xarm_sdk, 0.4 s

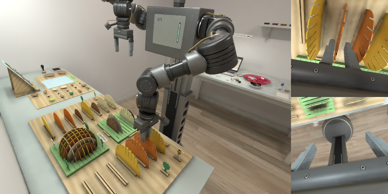R 368 -118 405, 0 0 -100, 0 -100 0, 110. L 531 228 108, 0 0 -100, 100 0 0, 22. Base. Camera 913 555 613, -65 -58 -50, -69 73 5
right.set_servo_cartesian([367.9, -117.7, 405.5, -180.0, 0.0, 0.0])
right.set_gripper_position(850)
left.set_servo_cartesian([531.3, 227.9, 107.6, 179.9, 0.1, 89.9])
left.set_gripper_position(168)
base.move(0.0, 0.0, 0.0)

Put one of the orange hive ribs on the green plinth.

right.set_servo_cartesian([368.1, -117.6, 405.4, -180.0, 0.0, 0.0])
left.set_servo_cartesian([531.5, 228.0, 107.3, 179.9, 0.1, 90.0])
left.set_gripper_position(0)
base.move(-0.2, 0.0, 0.0)
